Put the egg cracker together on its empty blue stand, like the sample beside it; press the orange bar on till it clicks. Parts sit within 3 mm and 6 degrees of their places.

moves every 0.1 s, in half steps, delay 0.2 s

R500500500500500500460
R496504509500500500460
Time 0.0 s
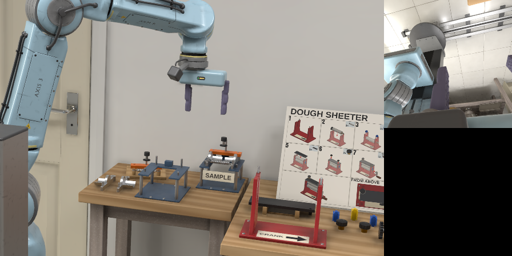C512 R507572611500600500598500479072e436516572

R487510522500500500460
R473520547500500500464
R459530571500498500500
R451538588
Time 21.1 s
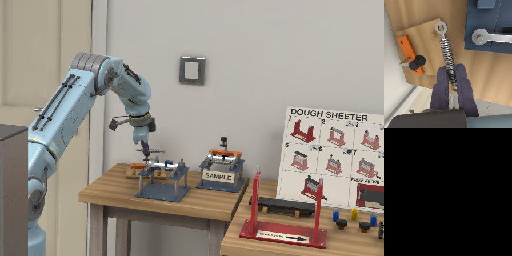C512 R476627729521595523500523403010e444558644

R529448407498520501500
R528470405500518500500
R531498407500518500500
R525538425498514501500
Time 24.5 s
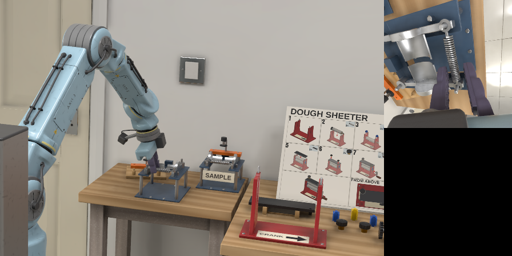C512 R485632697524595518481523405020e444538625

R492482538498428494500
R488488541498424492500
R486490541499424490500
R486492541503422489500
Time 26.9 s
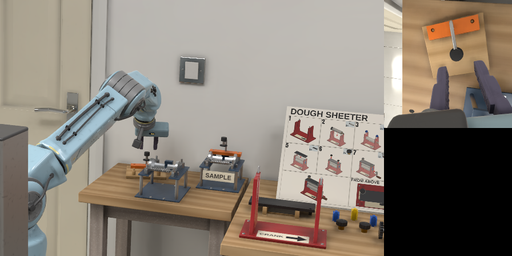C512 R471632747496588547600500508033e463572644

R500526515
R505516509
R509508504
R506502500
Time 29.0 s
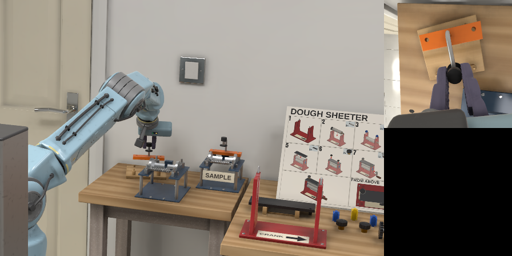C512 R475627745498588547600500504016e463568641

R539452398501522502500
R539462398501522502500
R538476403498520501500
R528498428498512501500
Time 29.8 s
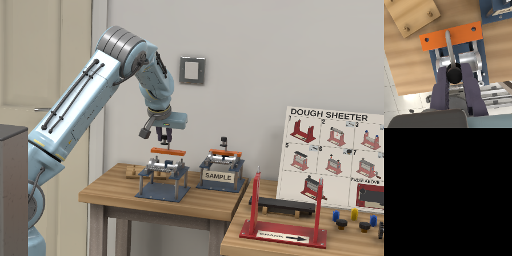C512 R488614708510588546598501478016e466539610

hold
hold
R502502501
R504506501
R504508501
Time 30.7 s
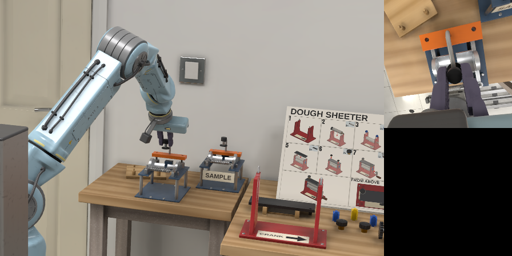C512 R489617707510588546598500478016e466540611

R502518499
hold
hold
hold
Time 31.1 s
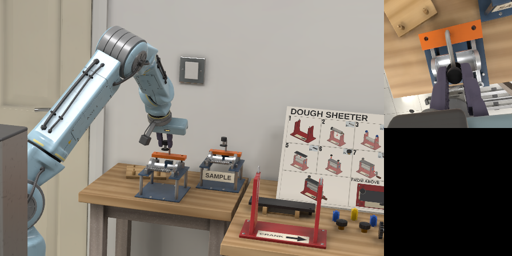C512 R489617707511588547598500478016e466540610

R502504506
R502494506
R502486506
R501480502500498500500
R500486500
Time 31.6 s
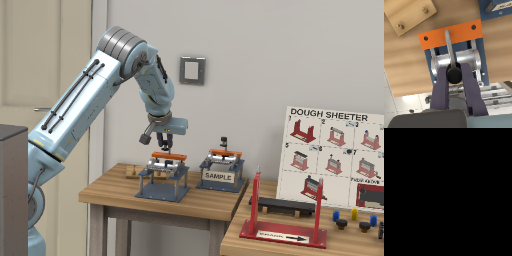C512 R489617707510588546598500478016e466540611

hold
R500500500
hold
hold
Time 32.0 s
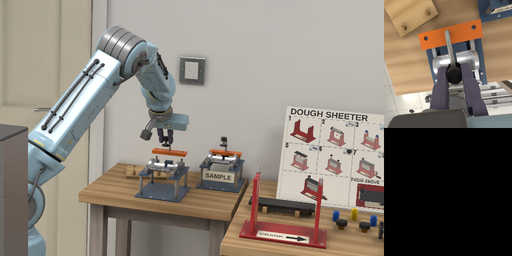C512 R489614707510588546598500479016e466540610

R500502500496500501500
R500506500492500502500
R498506501
R500504500
R501506498
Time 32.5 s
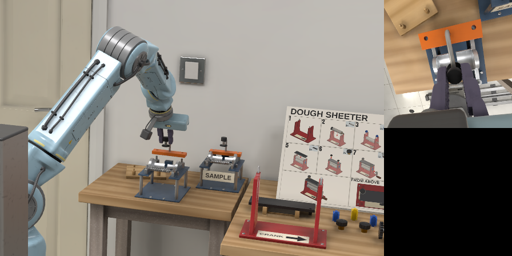C512 R489615707509590543598501479016e466540611

R502510499
R500510500
R500510500
R500508500498500501500
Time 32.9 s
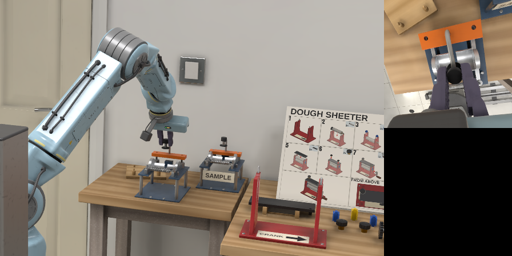C512 R489617707509590543598501479016e466541612

hold
hold
R500500500
hold
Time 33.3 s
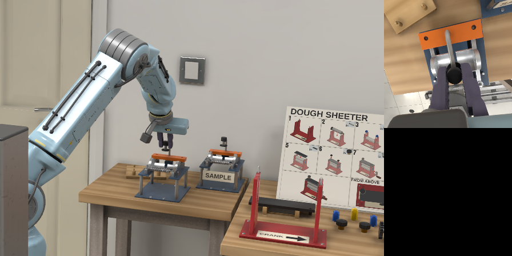C512 R489618707509590542598501479016e467541612

R500506500
R500510500
hold
R500502500
hold
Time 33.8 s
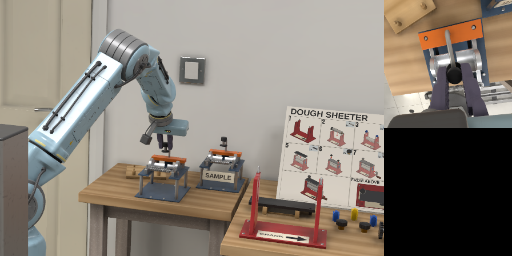C512 R489619707509590542598500479016e467542612

hold
R500502500500502500514
hold
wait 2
R498500501
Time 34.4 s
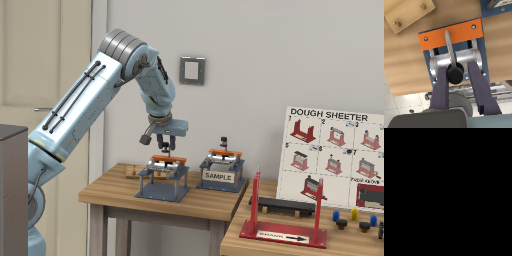C512 R489619707509590542598500478030e466541613

R494498502
R495496512
R502496531502498499500
R510504545504498499500
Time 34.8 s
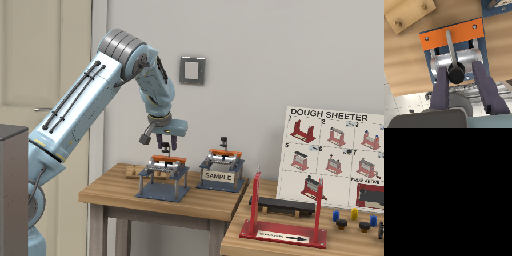C512 R488619707509590542597500478031e466541613

R517518547504500499500
R513526542504500499500
R511526532504500499500
R509518518504500499492
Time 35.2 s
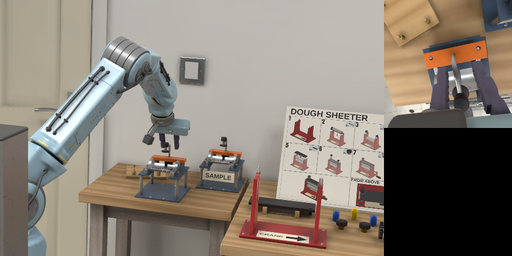C512 R491621716510589544598500479031e467546619

R510510506
R510502499
hold
hold
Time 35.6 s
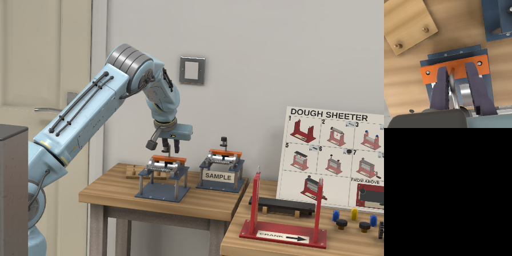C512 R493625720510588546598500479023e469551622

hold
hold
hold
R500500500500500500478
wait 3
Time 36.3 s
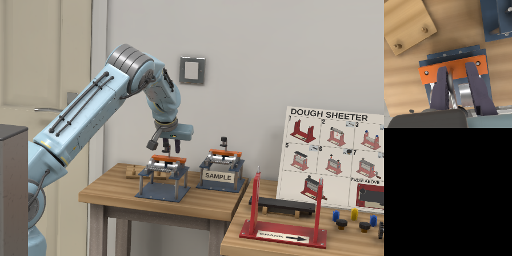C512 R493624720510588546598500479021e469551622

hold
hold
R501508502
R502520506
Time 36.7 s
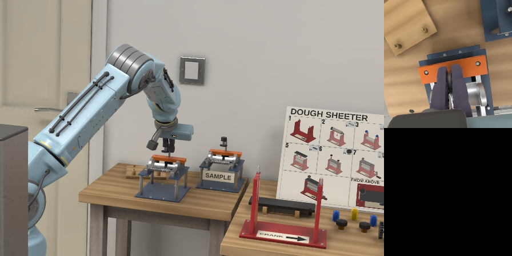C512 R493624720510588546598500479005e469551622

R502532508
R503544510e515524510
R503552512
R504556514
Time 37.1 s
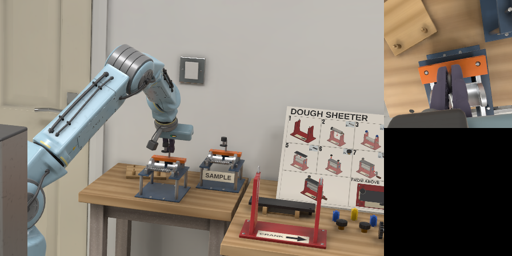C512 R493625720510588546598500479005e470552623

R503546512
R504528505
R503512503
R500500500
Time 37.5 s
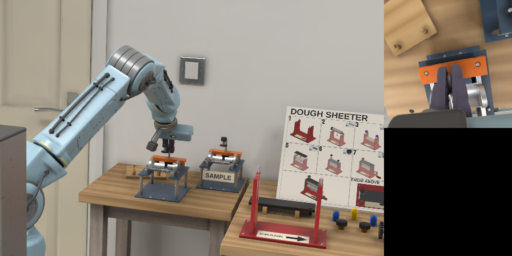C512 R493625720511588547598499479005e470552623

R500494500
hold
hold
R502496499498500501512
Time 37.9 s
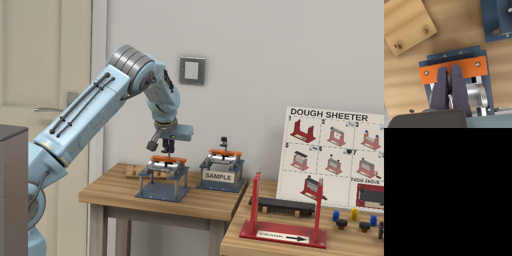C512 R493625720510588547598500479005e470551622

R500498500
R498496499
R495490495
R489470484
R488450472496498501500
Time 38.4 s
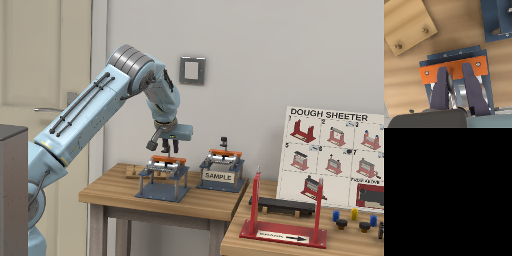C512 R493625720510588546598500479018e470551622

R489432451482498503500
R490428434465500508540
R486444425453500509540e466474499
R485464421445500511540e457484518
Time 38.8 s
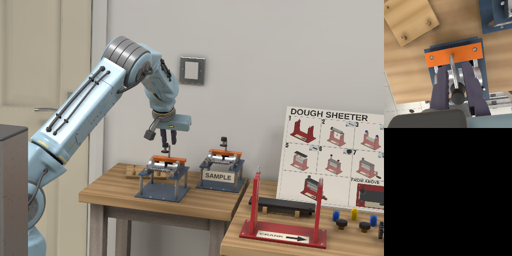C512 R491613712508592539598500479018e466543616

R485480431453500511540e464494520
R490488449469500506531e480496510
R495494466482500503500
hold
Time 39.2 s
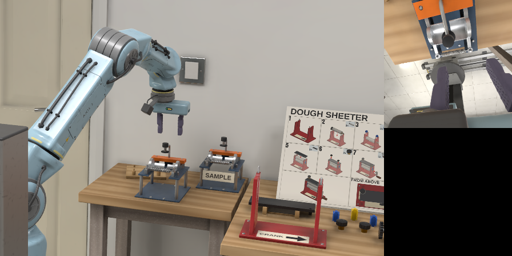C512 R488606698502600508598500479055e460541618

R499502498496498501500
hold
hold
hold
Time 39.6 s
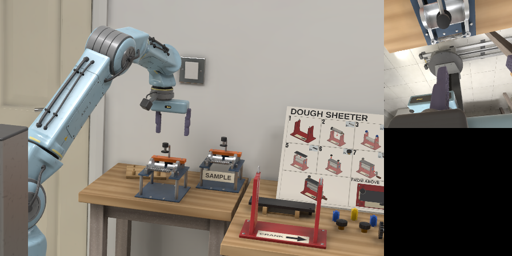C512 R487605694500600500598500479072e459540618

hold
R500500500
hold
hold
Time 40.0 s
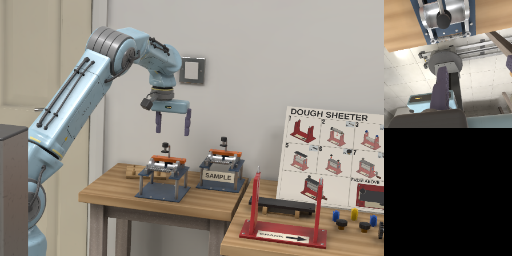C512 R487605694500600500598500479072e459540619

hold
hold
hold
hold
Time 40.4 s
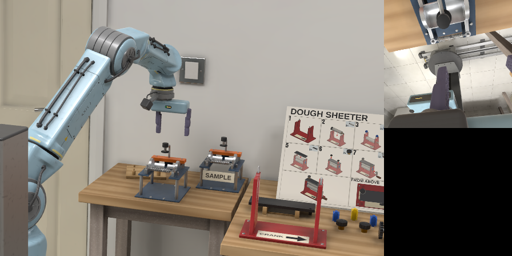C512 R487605694500600500598500479072e459540618

done
